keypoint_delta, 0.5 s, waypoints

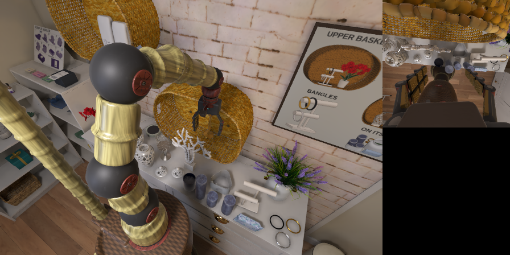R 80 627 618, 0 100 -1, 93 0 -37, 102. Base. Camera 1113, 0 70 71, 100 0 0

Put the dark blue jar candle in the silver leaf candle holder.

R450688486497500475503500532
